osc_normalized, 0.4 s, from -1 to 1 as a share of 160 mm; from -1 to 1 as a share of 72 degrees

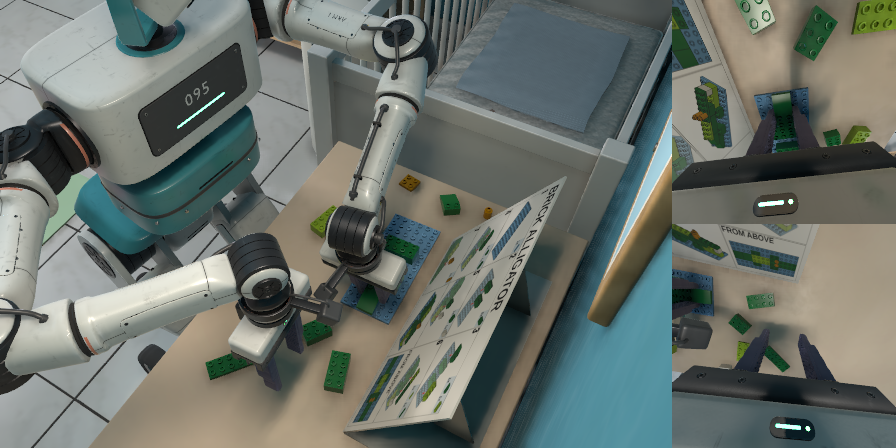R 459 -180 117, 1 0 -100, 21 -98 0, 54. L 454 45 26, -4 25 -97, -98 -18 -1, 30. Base. Camera 799 -419 977, -41 45 -79, 77 64 -4

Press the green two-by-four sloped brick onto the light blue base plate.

[0.000, 0.000, 0.000, 0.000, 0.000, 0.000, 0.15, 0.002, -0.009, 0.050, 0.003, 0.000, -0.002, 0.15, 0.000, 0.000, 0.000]
